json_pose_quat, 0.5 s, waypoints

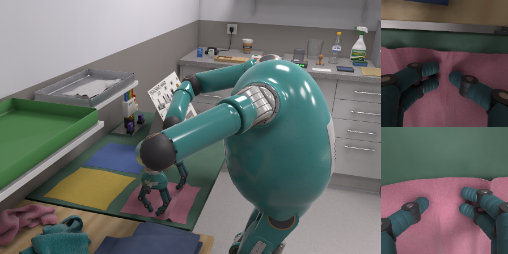R 331 68 18, 0 0 -100, -100 -3 0, 39, tips 0 -29 146, 12 29 147, -12 27 147. L 323 255 14, -2 -1 -100, 100 4 -2, 11, tips 0 14 142, 12 -15 144, -12 -14 144. Base. Camera -131 1350 776, 27 -89 -36, -95 -31 3
{"right": {"position": [0.331, 0.068, 0.018], "rotation": [0.003, 0.718, -0.696, 0.000], "gripper": 0.039, "thumb": [0.000, -0.029, 0.146], "index": [0.012, 0.029, 0.147], "middle": [-0.012, 0.027, 0.147]}, "left": {"position": [0.323, 0.255, 0.014], "rotation": [0.004, -0.694, -0.720, 0.007], "gripper": 0.011, "thumb": [0.000, 0.014, 0.142], "index": [0.012, -0.015, 0.144], "middle": [-0.012, -0.014, 0.144]}, "base": [0.000, 0.000, 0.000]}

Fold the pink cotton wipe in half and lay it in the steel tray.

{"right": {"position": [0.331, 0.068, 0.017], "gripper": 0.036, "thumb": [0.000, -0.028, 0.146], "index": [0.012, 0.025, 0.146], "middle": [-0.012, 0.026, 0.146]}, "left": {"position": [0.322, 0.255, 0.013], "rotation": [0.006, -0.694, -0.720, 0.010], "gripper": 0.042, "thumb": [0.000, 0.030, 0.146], "index": [0.012, -0.029, 0.149], "middle": [-0.012, -0.029, 0.148]}}
